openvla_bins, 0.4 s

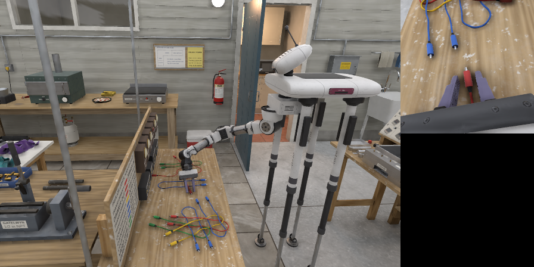R -58 343 1480, 17 94 -30, -96 9 -26, 32. Base. Camera 889, 1 -93 -37

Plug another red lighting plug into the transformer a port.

128 128 129 127 128 127 1 128 128 128
